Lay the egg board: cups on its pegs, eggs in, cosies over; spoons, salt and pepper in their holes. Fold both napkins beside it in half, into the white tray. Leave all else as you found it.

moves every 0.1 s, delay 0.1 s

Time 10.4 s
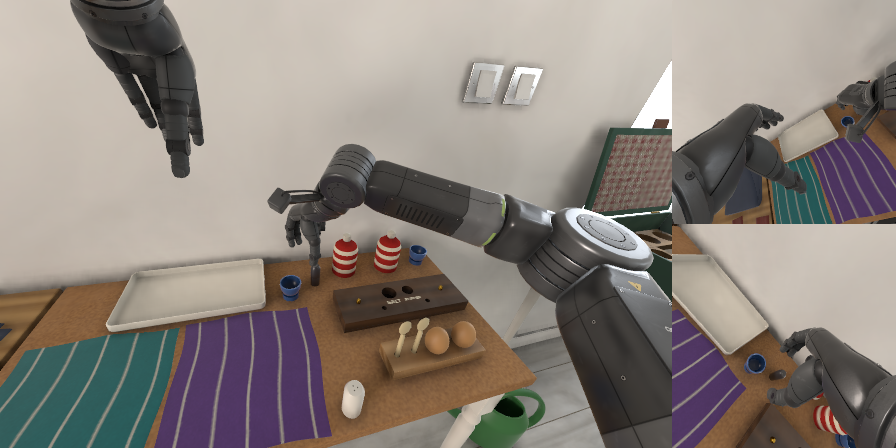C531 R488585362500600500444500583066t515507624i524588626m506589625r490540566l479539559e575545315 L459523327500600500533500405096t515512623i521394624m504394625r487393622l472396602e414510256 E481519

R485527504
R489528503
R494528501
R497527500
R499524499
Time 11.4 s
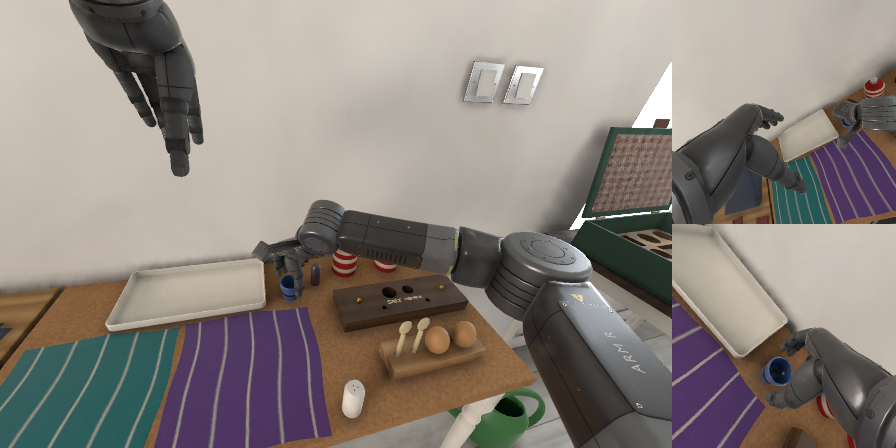C531 R482607364500600501444499583069t515505624i524589626m506589625r490540566l479539560e571556317 L459523327500600500533500405096t515512623i521394624m504394625r487393622l472396602e414510256 E481519

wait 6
R500500500
R500502500
R500504500499501500500e498499500
R500503500
R500501500
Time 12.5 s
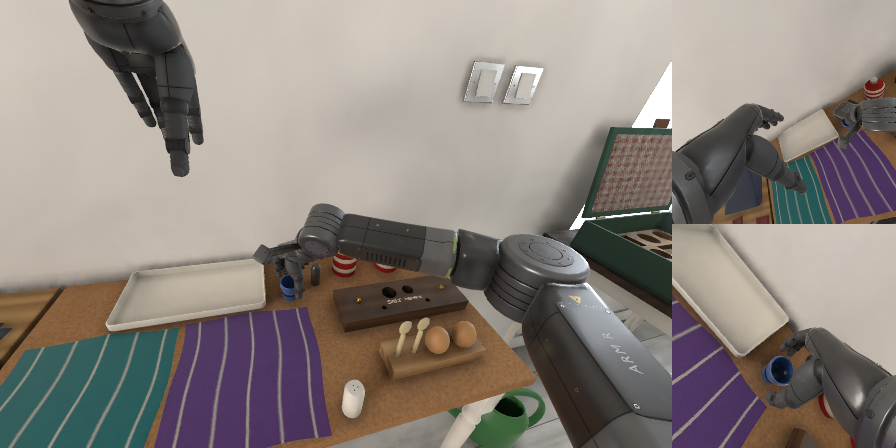C531 R482609365500600500444500583069t515505624i524589626m506589625r490540566l479539560e570556317 L459523327500600500533500405096t515512623i521394624m504394625r487393622l472396602e414510256 E481519

hold
hold
hold
Rt500505500i500496500m500495500
hold
Rt500505500i500496500m500495500
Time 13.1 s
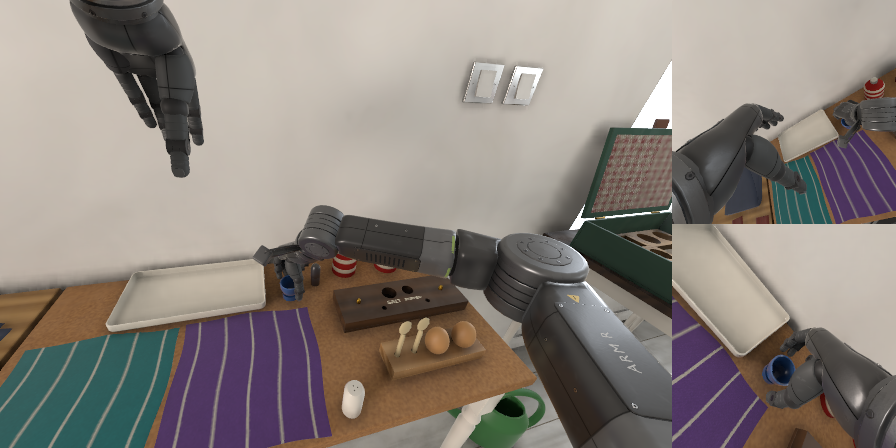C531 R482609365500600500444500583064t515507624i524587626m506587625r490540566l479539560e570556317 L459523327500600500533500405096t515512623i521394624m504394625r487393622l472396602e414510256 E481519

Rt500505500i500496500m500495500
Rt500504500i500496500m500495500
Rt500504500i500496500m500495500
Rt500504500i500495500m500495500
Rt500504500i500495500m500495500
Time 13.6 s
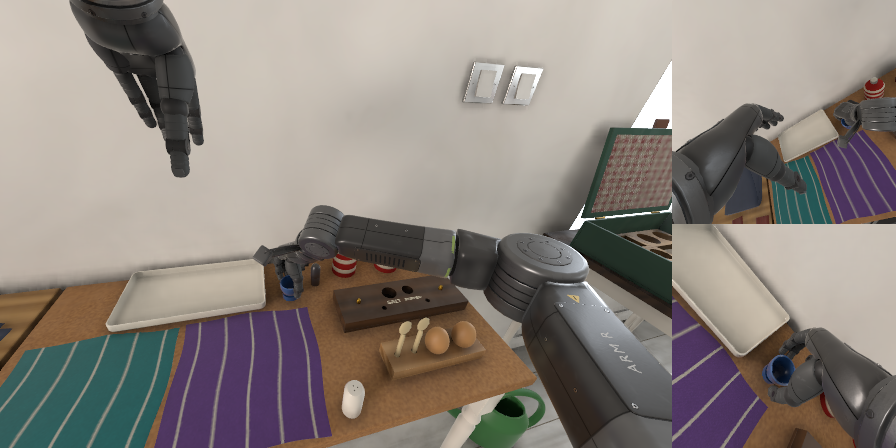C531 R482609365500600500444500583051t515514624i524581626m506579625r490540566l479539560e570556317 L459523327500600500533500405096t515512623i521394624m504394625r487393622l472396602e414510256 E481519

Rt500504500i500495500m500495500
Rt500504500i500494500m500495500
Rt499500500i500494500m501500500
Rt500499500i500494500
Rt500505499i500498499m500497499l500500499
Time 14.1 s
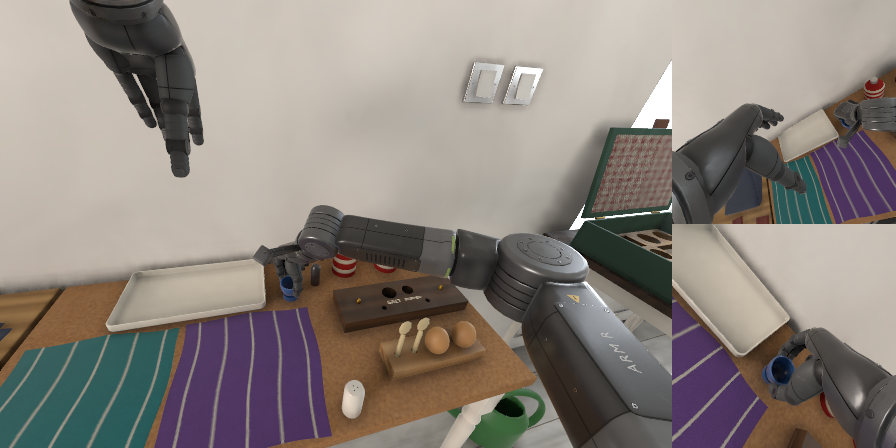C531 R482609365500600500444500583043t515516625i524573626m506575626r490540566l479539560e570556317 L459523327500600500533500405096t515512623i521394624m504394625r487393622l472396602e414510256 E481519

Rt501513498i499497499m500494498r500500497l500500497
Rt502518497i499495498m499492498
Rt501515498i499494499r500500497l501500497
Rt501515498i499493499m500492498r500500497l501501498
Rl501501498
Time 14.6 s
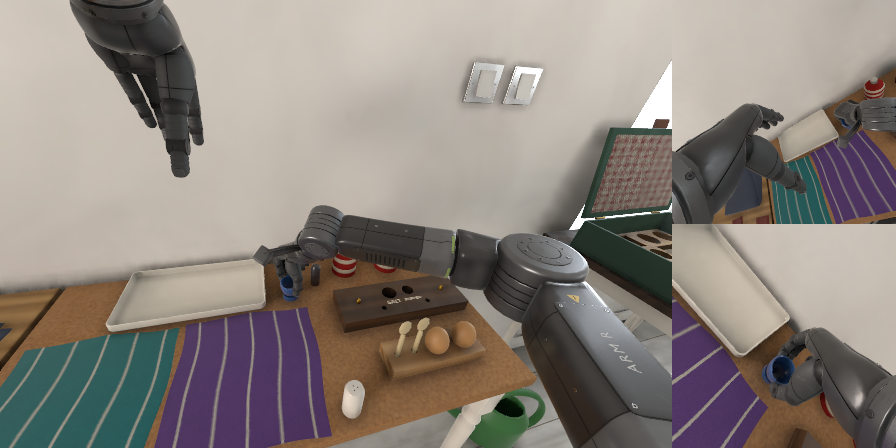C531 R482609365500600500444500583040t515518624i524573625m506574625r490540563l479539556e570556317 L459523327500600500533500405096t515512623i521394624m504394625r487393622l472396602e414510256 E481519

Rr500500497l500500498
Rr500500497l500500498
hold
Rr500501497l500501498
hold
R500498499
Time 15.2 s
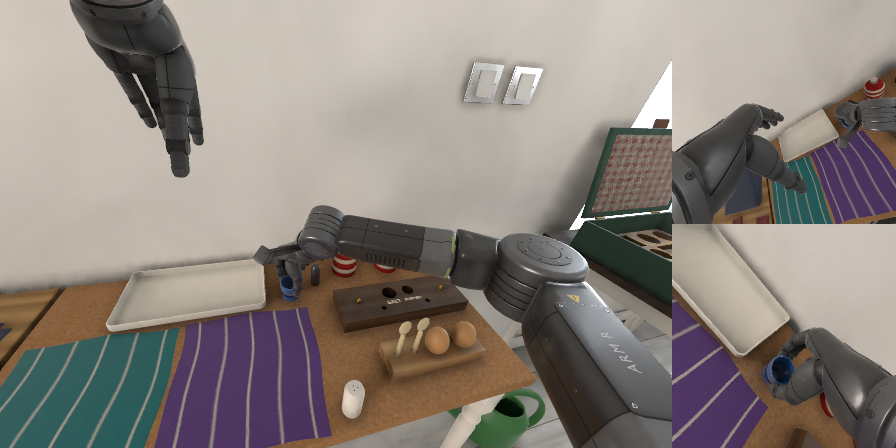C531 R482609365500600500444500583040t515518624i524573625m506574625r490541558l478541553e570556317 L459523327500600500533500405096t515512623i521394624m504394625r487393622l472396602e414510256 E481519

R500495499r500501499l500501498
R500490499
R500485499
R500481498r499502499
R500476498
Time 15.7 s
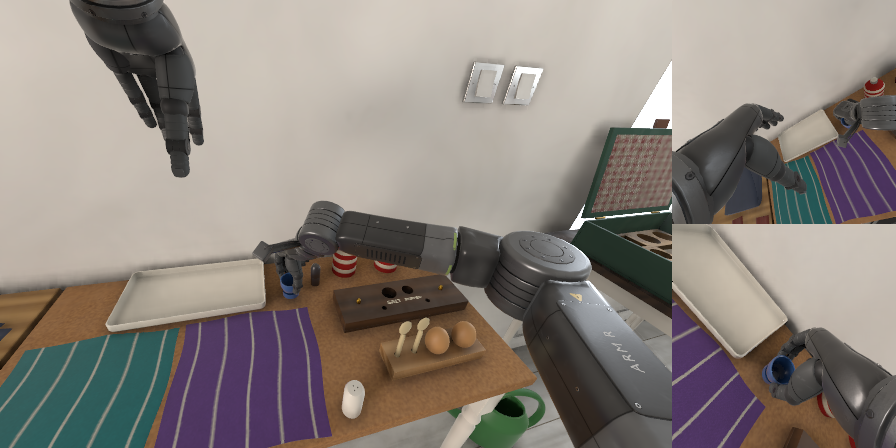C531 R482606365500600500444500583040t515518624i524573625m506574625r490542556l478542551e570554317 L459523327500600500533500405096t515512623i521394624m504394625r487393622l472396602e414510256 E481519

R501472498
R505469498
R511470496
R518472494e516487495
R524479493e520488494
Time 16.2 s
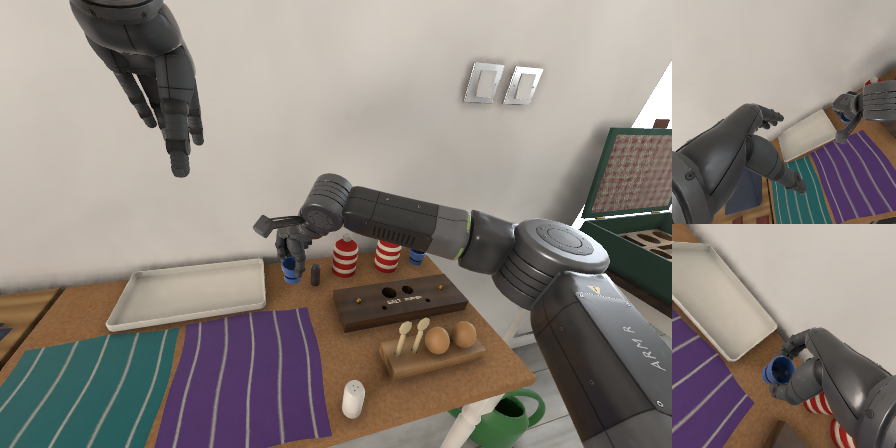C531 R485592364500600500444500583040t515518624i524573625m506574625r490543556l478542550e574548316 L459523327500600500533500405096t515512623i521394624m504394625r487393622l472396602e414510256 E481519

R529487492
R531493491500499499500
R532497490
R532499490
R532501491
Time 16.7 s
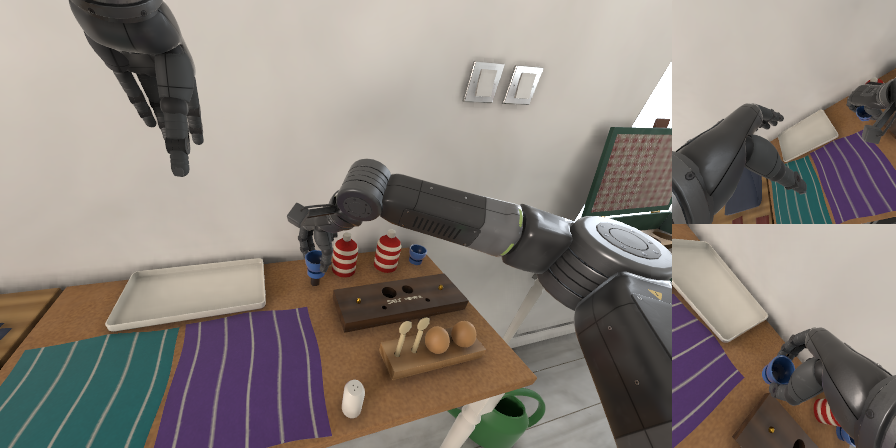C531 R500588360500600500444500583040t515518624i524573625m506574625r490543556l478542550e589547311 L459523327500600500533500405096t515512623i521394624m504394625r487393622l472396602e414510256 E481519

R531501491
R530501491
R527500491500500500500
R524499492
R519499493
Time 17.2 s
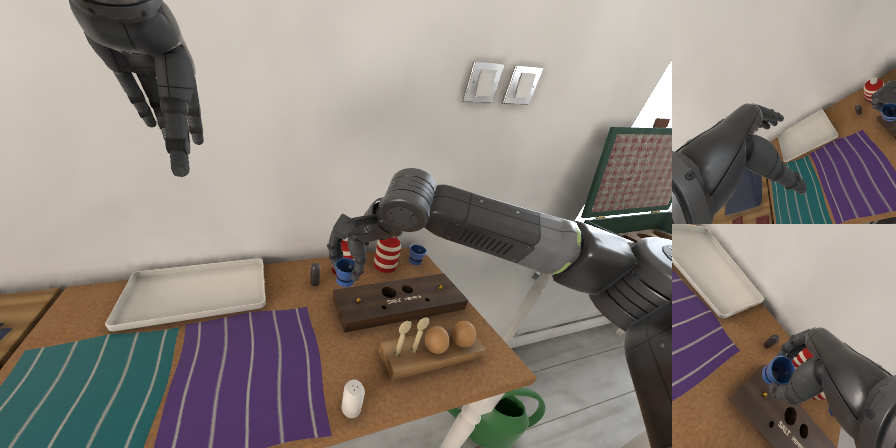C531 R515589356500600500444500583040t515518624i524573625m506574625r490543556l478542550e602550304 L459523327500600500533500405096t515512623i521394624m504394625r487393622l472396602e414510256 E481519

R514499495
R510500496
R505499498
hold
hold
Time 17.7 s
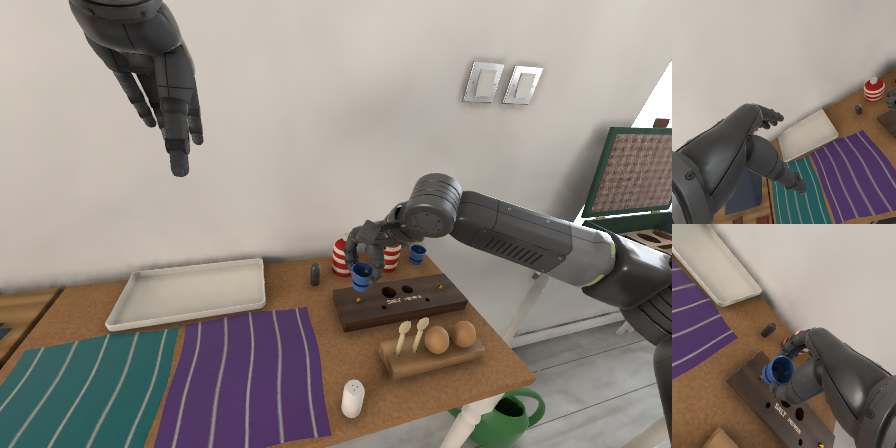C531 R520589355500600500444500583040t515518624i524573625m506574625r490543556l478542550e605550301 L459523327500600500533500405096t515512623i521394624m504394625r487393622l472396602e414510256 E481519

hold
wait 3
R500507499e501499499
R500516499
R500521499t500515497
R499520498500501501500
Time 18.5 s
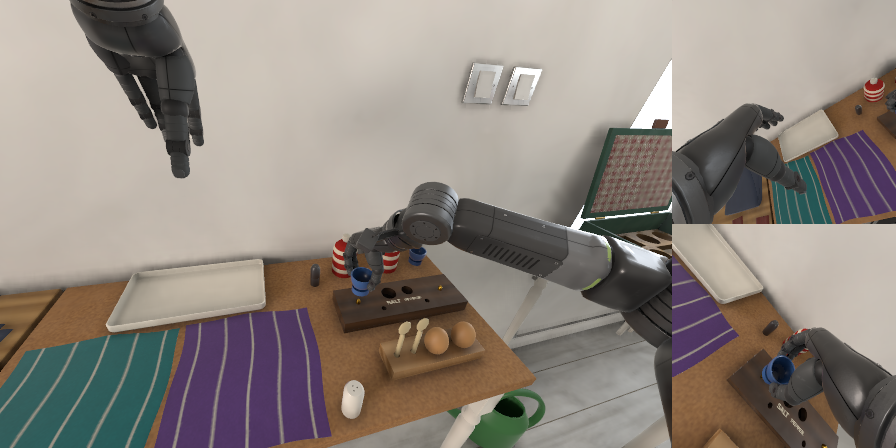C531 R520595355500600500444500583040t515518624i524573625m506574625r490543556l478542550e606552301 L459523327500600500533500405096t515512623i521394624m504394625r487393622l472396602e414510256 E481519

R499512498
hold
R500499499
hold
hold
hold
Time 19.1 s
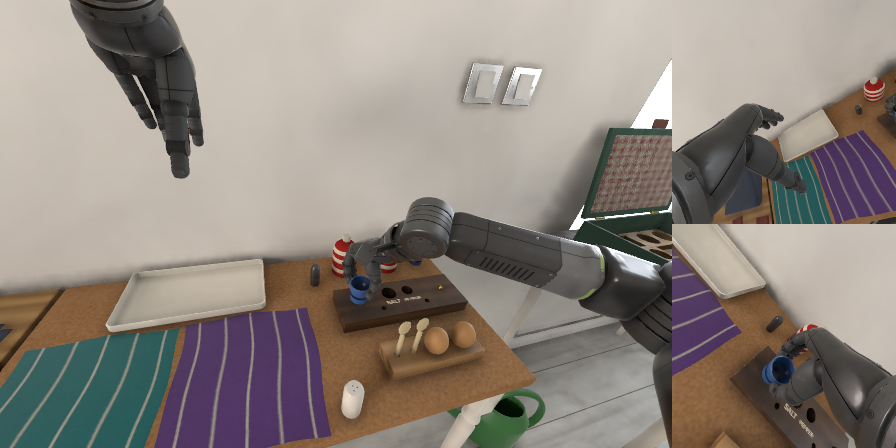C531 R520598355499600500444500583040t515518624i524573625m506574625r490543556l478542550e606553301 L459523327500600500533500405096t515512623i521394624m504394625r487393622l472396602e414510256 E481519

hold
R499500499
R499501499
R499502499
R500502499
R500503499
R500503499
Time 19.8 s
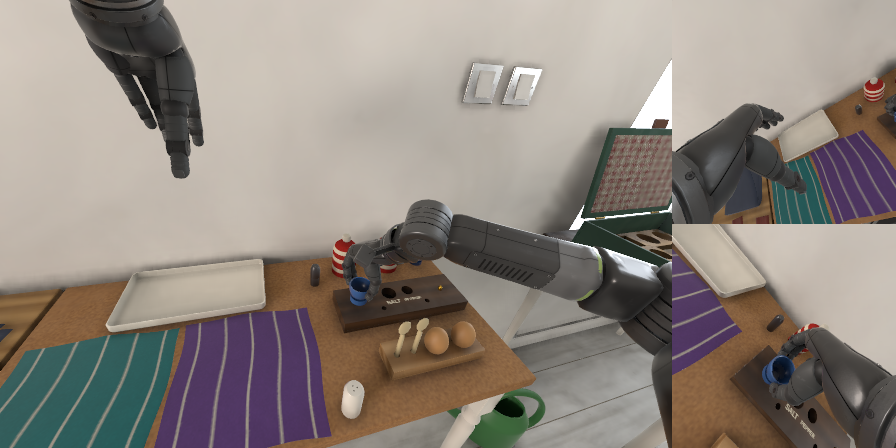C531 R520600355499600500444500583040t515518624i524573625m506574625r490543556l478542550e606554301 L459523327500600500533500405096t515512623i521394624m504394625r487393622l472396602e414510256 E481519

R499503499
R499502499500499499500
R499502499
R499503499
R500503499
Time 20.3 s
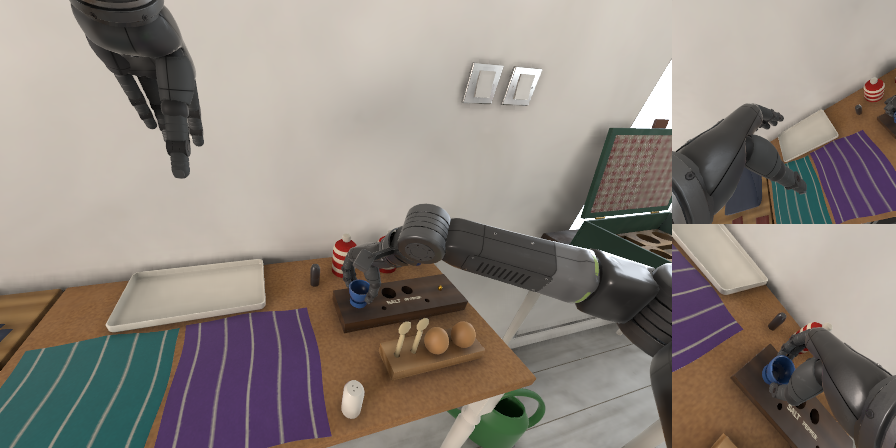C531 R520602355500600500444500583040t515518624i524573625m506574625r490543556l478542550e606555302 L459523327500600500533500405096t515512623i521394624m504394625r487393622l472396602e414510256 E481519

R500502498
R500501498
hold
hold
R500499499500500500500
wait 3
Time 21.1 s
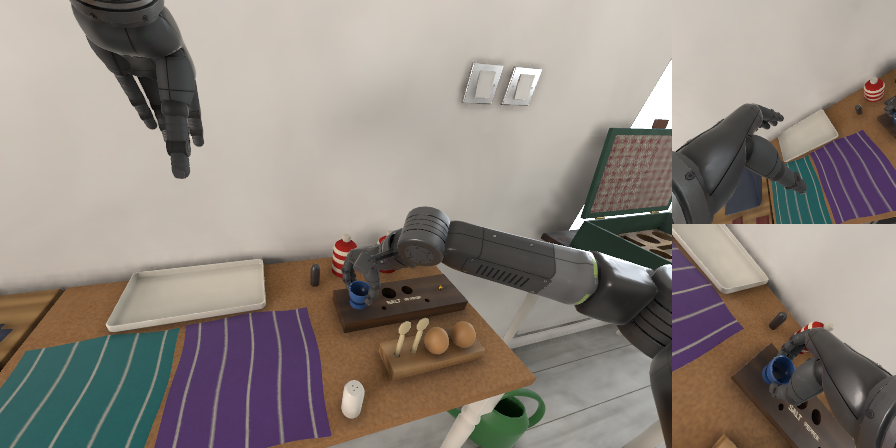C531 R520602355500600500444500583043t515517624i524574626m506575625r490543556l478542550e606555301 L459523327500600500533500405096t515512623i521394624m504394625r487393622l472396602e414510256 E481519

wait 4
Rt501510499i499495499m500494499
Rt500503500i500498500m500498500
R499499499t500499500i500501500m500501500
Rt500499500i500502500m500501500
Rt500498500i500502500m500502500
Rt500498500i500503500m500503500
Rt500494500i500507500m500506500r500499502l500499501
Rt500491500i500511500m500510500r500498504l500499503
Rt500493500r501497505l501498506
Rr500499506l501499504
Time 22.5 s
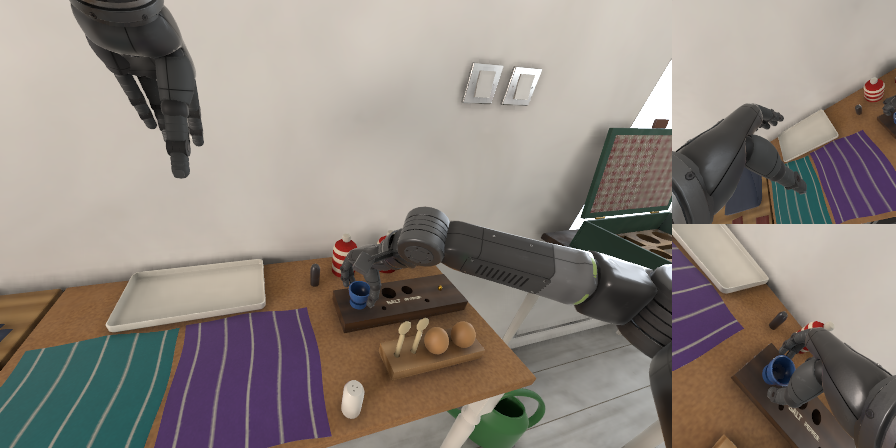C531 R520602355500600500444500583062t515508624i524585626m506585625r490541559l478540554e606555302 L459523327500600500533500405096t515512623i521394624m504394625r487393622l472396602e414510256 E481519

hold
R500498499r500500504l500500502
Rr500500502
Rr500500502
Rl500500502
Rr500500501
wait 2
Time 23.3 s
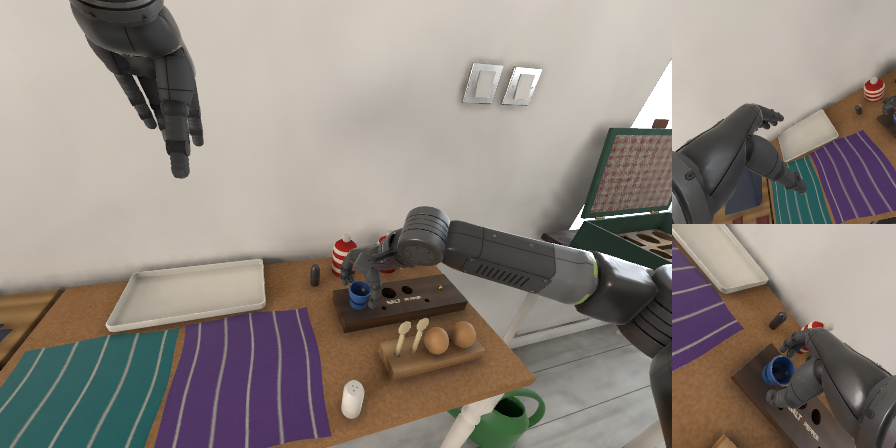C531 R520602355500600500444500583064t515507624i524587626m506586625r490541566l478540559e606555301 L459523327500600500533500405096t515512623i521394624m504394625r487393622l472396602e414510256 E481519

R499496499l501499501
R499493498
R499486498
R500479498
R500471500
R501465501
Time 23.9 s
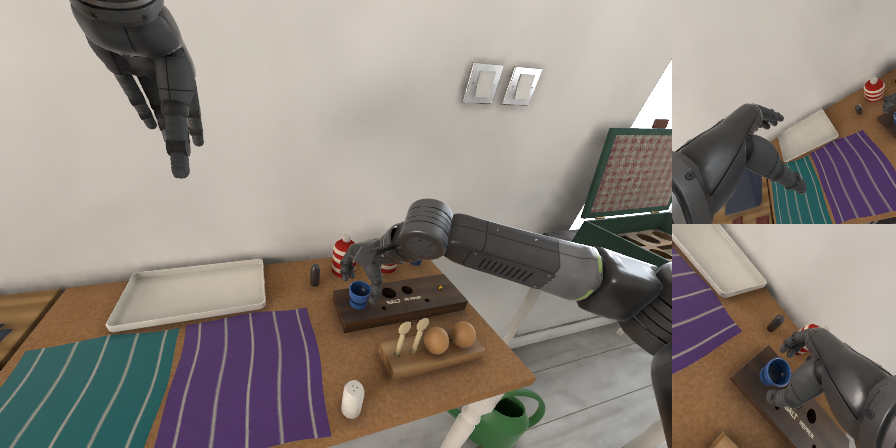C531 R520596355500600500444500583064t515507624i524587626m506586625r490541566l479539560e606553301 L459523327500600500533500405096t515512623i521394624m504394625r487393622l472396602e414510256 E481519

R506463504500501500500
R514463509
R519470513500505500500
R520480514500511500500e502490497
R522490515500515500500
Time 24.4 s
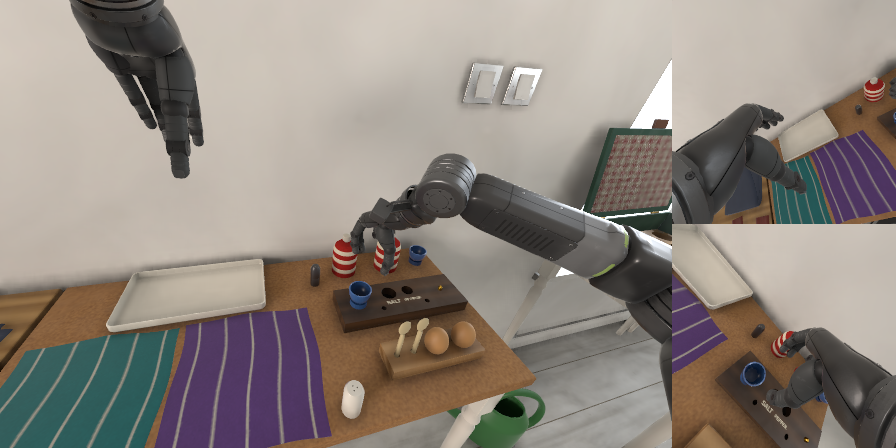C531 R526580359500600500448500585064t515507624i524587626m506586625r490541566l479539560e607548300 L459523327500600500533500405096t515512623i521394624m504394625r487393622l472396602e414510256 E481519

R526494519500515499500
R531497522500515499500
R533498524500515500500
R535499524500516500500
R535499525501516500500
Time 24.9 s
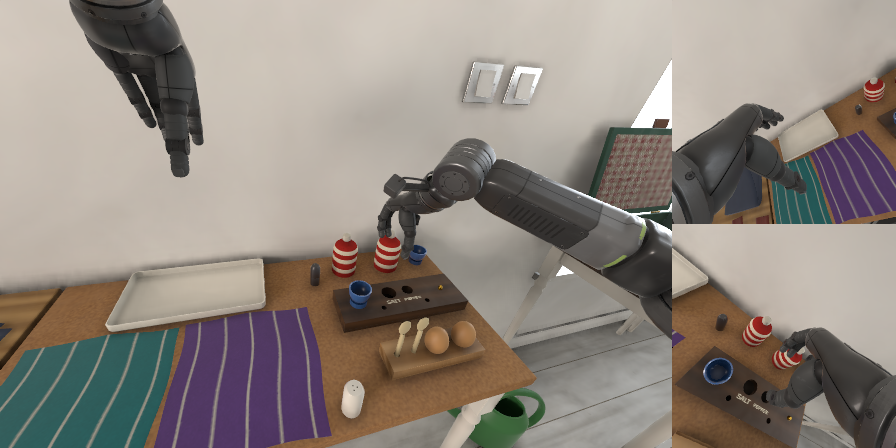C531 R541578370500600499472501596064t515507624i524587626m506586625r490541566l479539560e608548299 L459523327500600500533500405096t515512623i521394624m504394625r487393622l472396602e414510256 E481519

R534498524501516500500
R534498524500515499500e499497500
R532499523500515499500
R527500522501515499500
R523503523501514500500
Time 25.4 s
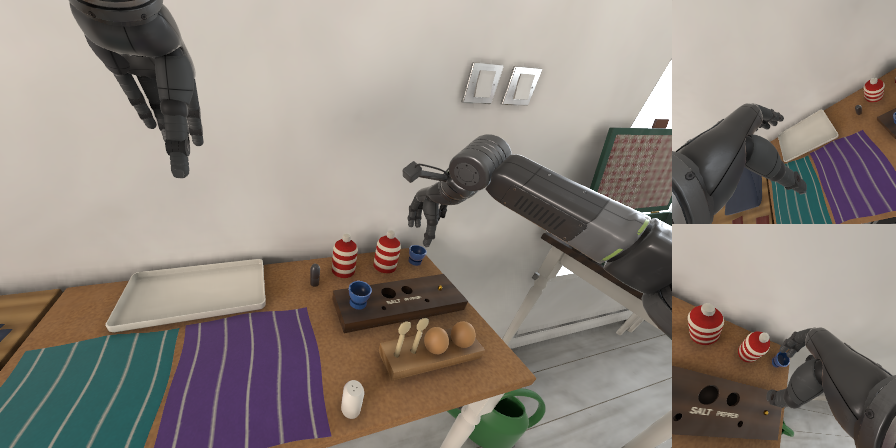C531 R558579383500600499499501600064t515507624i524587626m506586625r490541566l479539560e608547299 L459523327500600500533500405096t515512623i521394624m504394625r487393622l472396602e414510256 E481519

R520506527500511500500
R516512531500509500500
R509518533501507499500
R503526530501506499500
R500533525501504500500
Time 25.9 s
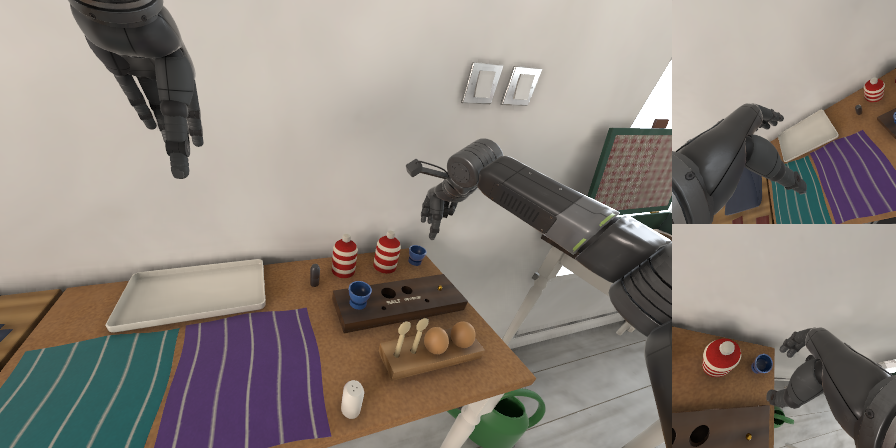C531 R566585398500600499516501599064t515507624i524587626m506586625r490541566l479539560e599549306 L459523327500600500533500405096t515512623i521394624m504394625r487393622l472396602e414510256 E481519

R500537515501502500500e488512509
R500537507
R499533501
R499528499
R499523498
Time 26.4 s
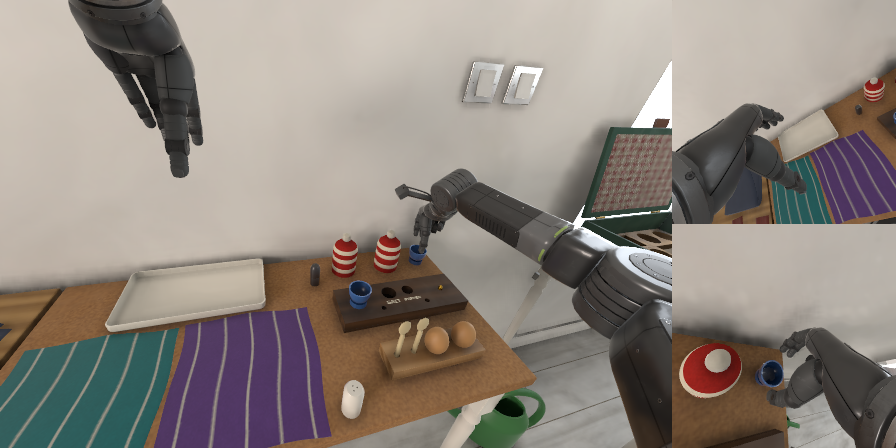C531 R566603404500600500518500598064t515507624i524587626m506586625r490541566l479539560e596555308 L459523327500600500533500405096t515512623i521394624m504394625r487393622l472396602e414510256 E481519

R499517498
R499509499
hold
hold
R499498498
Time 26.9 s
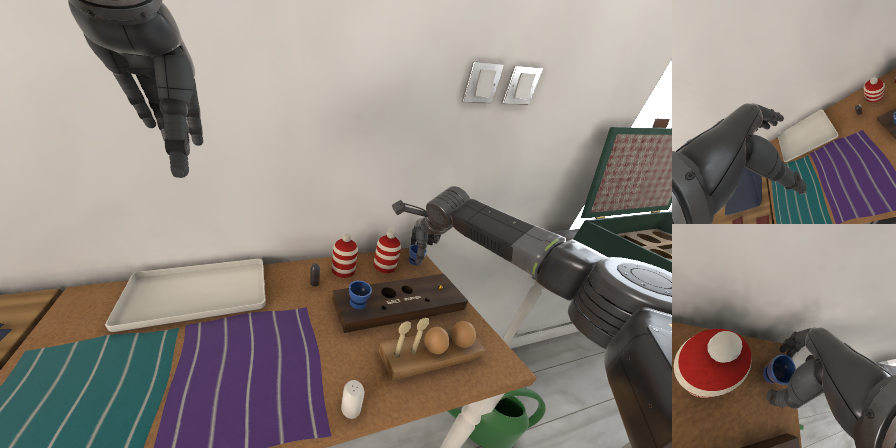C531 R566610404500600500518500598064t515507624i524587626m506586625r490541566l479539560e596558308 L459523327500600500533500405096t515512623i521394624m504394625r487393622l472396602e414510256 E481519

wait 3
Rt500503500i500497500m500497500
Rt500505500i500496500m500495500
Rt500505500i500496500m500495500
Rt500505500i500495500m500495500
Rt500504500i500495500m500495500
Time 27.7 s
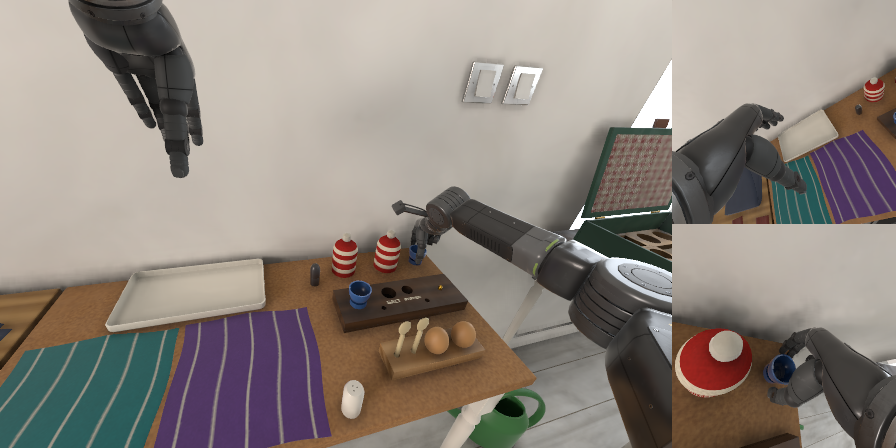C531 R566610404500600500518500598054t515512624i524582626m506581625r490541566l479539560e596558308 L459523327500600500533500405096t515512623i521394624m504394625r487393622l472396602e414510256 E481519

Rt500504500i500495500m500495500
Rt500504500i500495500m500495500
Rt500504500i500495500m500495500
Rt500504500i500495500m500495500
Rt500499500i500494500m500499500
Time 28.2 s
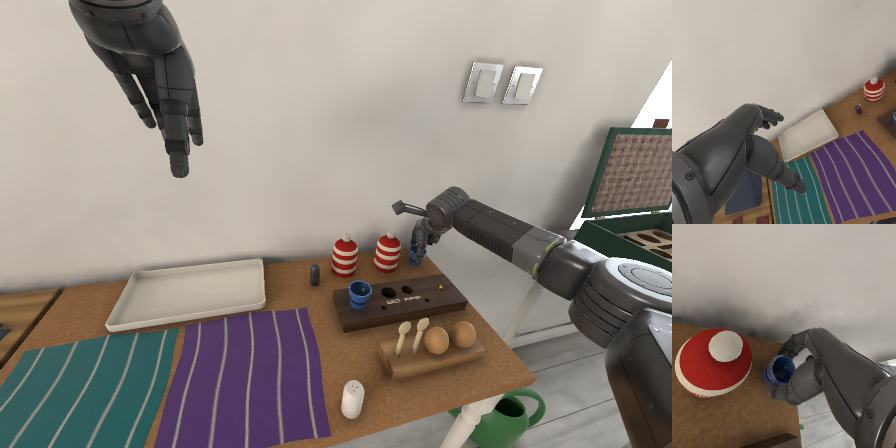C531 R566610404500600500518500598043t515516625i524574626m506574626r490541566l479539560e596558308 L459523327500600500533500405096t515512623i521394624m504394625r487393622l472396602e414510256 E481519

Rt500501500i500499500m500499500
Rt500507499i499498499m500496499r500500499l500500499
Rt501514498i499496499m500494498r500500497l500500497
Rt501516497i499493498m500493497l501500497
Rm500493498r500500497
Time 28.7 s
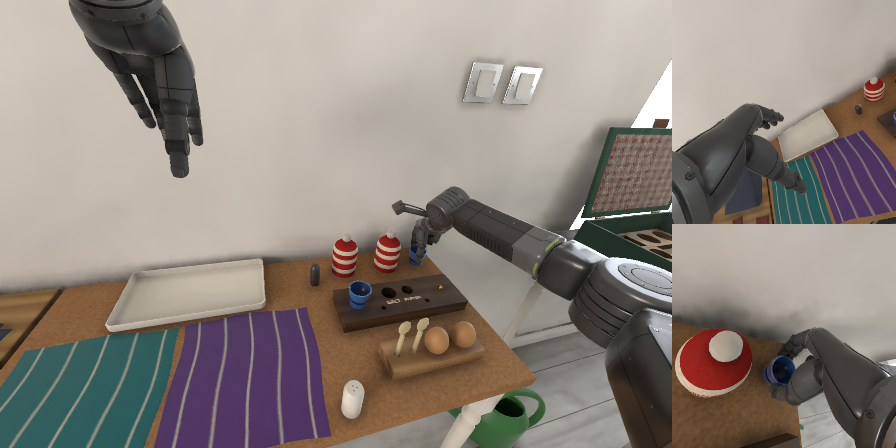C531 R566610404500600500518500598041t515518624i524573625m506573625r490540563l479539557e596558308 L459523327500600500533500405096t515512623i521394624m504394625r487393622l472396602e414510256 E481519

Rt501515498i499492499m500492498r500500497l501501497
hold
Rr500500497l500500498
Rr500501497l500500498
hold
